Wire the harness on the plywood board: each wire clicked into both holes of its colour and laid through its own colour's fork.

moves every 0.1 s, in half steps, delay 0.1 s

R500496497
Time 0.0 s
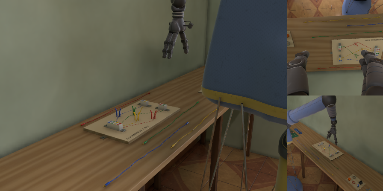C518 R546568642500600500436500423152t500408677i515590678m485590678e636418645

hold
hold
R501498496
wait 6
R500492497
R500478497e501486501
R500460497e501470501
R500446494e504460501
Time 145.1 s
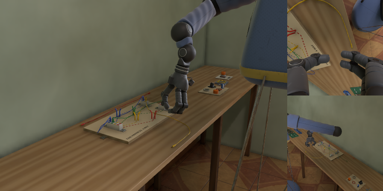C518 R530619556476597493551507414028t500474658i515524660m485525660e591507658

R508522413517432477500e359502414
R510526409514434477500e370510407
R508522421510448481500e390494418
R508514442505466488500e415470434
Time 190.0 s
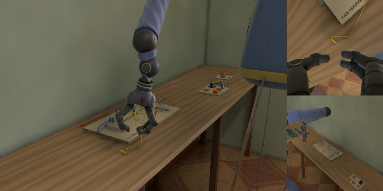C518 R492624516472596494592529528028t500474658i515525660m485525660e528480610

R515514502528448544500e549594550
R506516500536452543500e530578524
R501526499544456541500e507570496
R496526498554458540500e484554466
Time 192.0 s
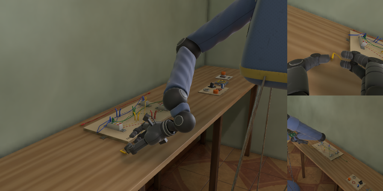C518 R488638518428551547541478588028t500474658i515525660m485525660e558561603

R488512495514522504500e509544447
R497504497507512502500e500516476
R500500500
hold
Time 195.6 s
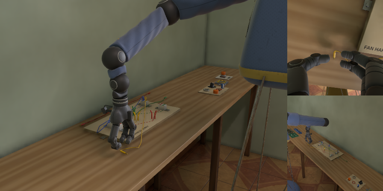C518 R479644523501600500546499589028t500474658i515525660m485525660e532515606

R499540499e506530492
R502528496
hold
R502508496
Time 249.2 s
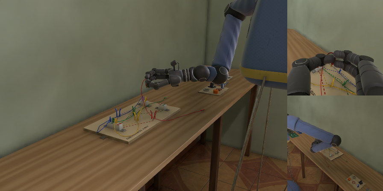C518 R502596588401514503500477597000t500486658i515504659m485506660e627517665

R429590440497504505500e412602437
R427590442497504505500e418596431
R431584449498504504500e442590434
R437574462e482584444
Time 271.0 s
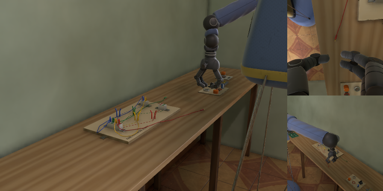C518 R593623654500600500425500566029t500473658i515524660m485525660e685483667

R458586452
R460578458501498501500
R476564470
R490552482
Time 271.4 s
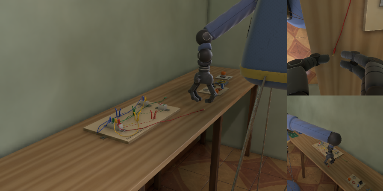C518 R584641646501600500425500566029t500473658i515524660m485525660e667490670

R499544493
R502538496e484514500
R499522499
hold
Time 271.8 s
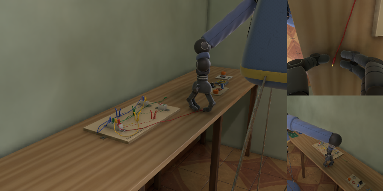C518 R582652644500600500424500565028t500473658i515524660m485524660e661495671

hold
Rt500505501i500497501m500497501
Rt500506501i500496501m500496501
hold
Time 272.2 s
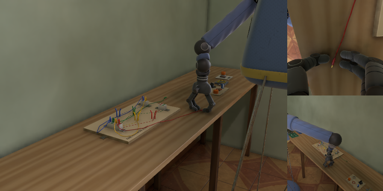C518 R582652644500600501424500565027t500474658i515523659m485523659e660495671

Rt500503501i500496501m500496501
Rt500502501i500496501m500496501
Rt500502501i500496501m500496501
Rt500503501i500496501m500496501
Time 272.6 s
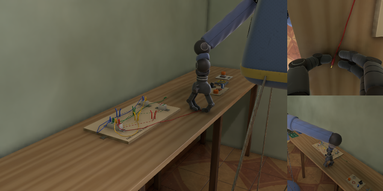C518 R582652644500600501424500565017t500479658i515518659m485519659e660495671

Rt500503501i500496501m500496501
Rt500503501i500496501m500496501
Rt500503500i500495500m500495500
Rt500504500i500495500m500495500
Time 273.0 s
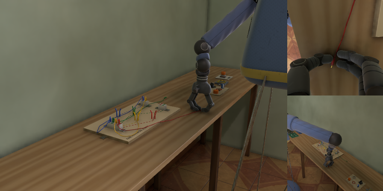C518 R582652644500600501424500565009t500482658i515514660m485514660e660495671

Ri500496500m500496500
Rt500503501i500496501m500496501
Rt500503501i500496501m500496501
Rt500498501i500496501m500501501
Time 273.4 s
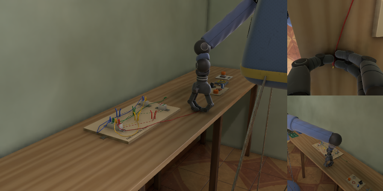C518 R582652644500600500424500565001t500486658i515509659m485509659e660495671

Ri500496501
Rt500500501i500501500m500500501
Rt500502500i500500499m500499500
R504502496t500503500m500498500
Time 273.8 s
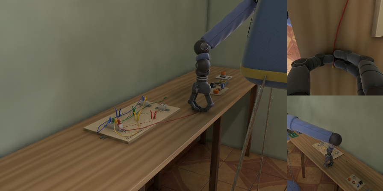C518 R582652644500600500424500565000t500486658i515506659m485509659e660495671

R504496496i500499500
R503486497
R501474499t500502499
R500464497t500503498i500498499m500497499
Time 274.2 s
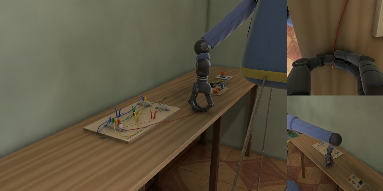C518 R582651644500600500424500565000t500487658i515506659m485509660e661494671

R500454497t500502499i500499500m500498500
R500450497
R500466497m500498499
R500484497
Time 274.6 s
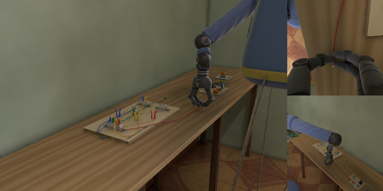C518 R582643644500600501424499565000t500487659i515506660m485508660e665491671

hold
hold
hold
R498466504504500502500t500503498i500498499
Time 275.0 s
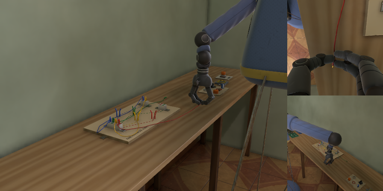C518 R582641644500600500424500565000t500487659i515506660m485508660e665491671

R495432512511500506500m500497499e531472496
R492400521521500511500e553464493
R492384521529500514500t500504498i500497499e561464491
R490372525534500518500t500505497i500497498m500496498e566466487
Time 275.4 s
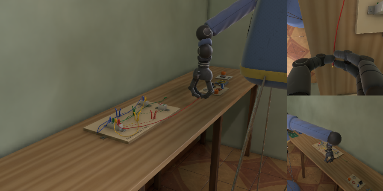C518 R581629647496600508424492565000t500487659i515506660m485508660e672486670

R490372525537500518500t500506497i500497498m500495498e559474485
R488370526539500517500t500507496i500496498m500494497e550478487
R490378528536500516500e545480487
R498406537526500512500t500507496i500496498m500493497
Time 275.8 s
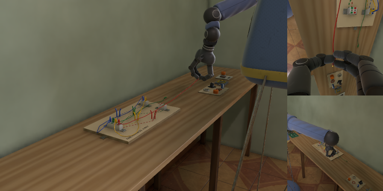C518 R579603653483593532427466559000t500488659i515504659m485508660e684480667

R509440546517500507500
R520504544506502500500t500508496
R528576531495502494500
R526604523489502496500
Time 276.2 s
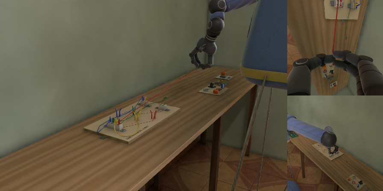C518 R580592662478588543429456555000t500488659i515503659m485508660e693478664

R522606515486500499500
R518604511486500502500e510516494
R514602507486500502500e501516501
R508598503487500503500e490518504
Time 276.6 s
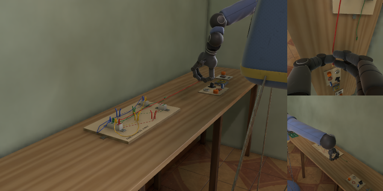C518 R584614666481592535429462560000t500488659i515503659m485508661e694482664

R507598499490500504500e481522506
R504596499491500502500e467526508
R499592496494500502500e462526512
R483574481494498502500e457530512
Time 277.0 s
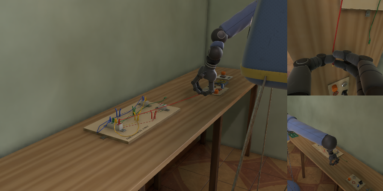C518 R585635667480594528430466563000t500488659i515503659m485508661e688486666

R464550462e453538510
R440516444499500501500e438534512
R426486432498500504500t500507496i500497499
R427458436489500521500t500506496i500498499m500493497
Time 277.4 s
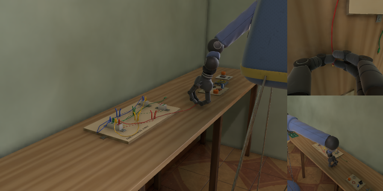C518 R578646661479594526430467563000t500488659i515503658m485508661e677493668

R439442447479498540500t500504498i500499500m500495498
R458436462476498554500
R466438471475498559500t500505497m500494497
R472444477474498561500t500506496i500498499
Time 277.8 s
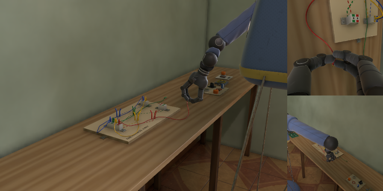C518 R564636650457589515438459567000t500488659i515503659m485508661e685492666

R469448477473498564500i500497498m500493496
R465452478476500564500t500507495m500492496
R459456478476504564500t500508495i500496498
R446466478476508564500e457552509
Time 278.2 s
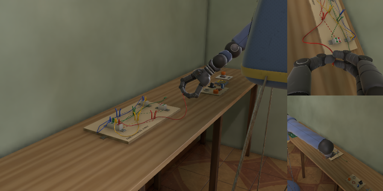C518 R556625644424566501457450575000t500488659i515502659m485508661e698493661

R433480479478510562500
R423498483481514557500
R419514484483516550500
R426518486488516540500
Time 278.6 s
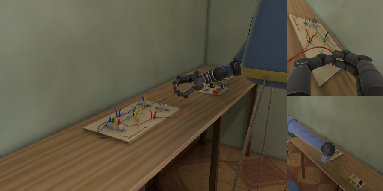C518 R541620641405530499484451585000t500488659i515502659m485508661e685507663

R438516488491514529500e419598487
R464508492496510517500
hold
R501498499t500507495i500497498
